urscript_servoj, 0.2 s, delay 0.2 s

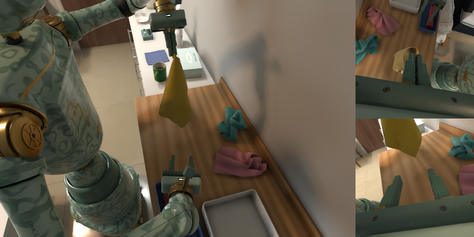R joints 13 48 -7 102 137 -80 -47, 443 -232 165, 23 92 -32, 97 -24 -1, 49. L joints 97 33 -63 98 137 -97 13, 468 39 398, 4 -62 -78, -100 -7 1, 2. Torso joints 357. Base. Camera 371 -551 767, 12 63 -77, 98 -20 -1
servoj([0.2265, 0.8360, -0.1209, 1.7860, 2.3906, -1.3974, -0.8203]) # right
rq_move(142) # right
servoj([1.7006, 0.5771, -1.1003, 1.7137, 2.3959, -1.6912, 0.2223]) # left
rq_move(250) # left
set_torso([0.357])
set_base([0.000, 0.000, 0.0000])

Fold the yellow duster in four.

servoj([1.7005, 0.5771, -1.0999, 1.7138, 2.3964, -1.6914, 0.2213]) # left
rq_move(252) # left
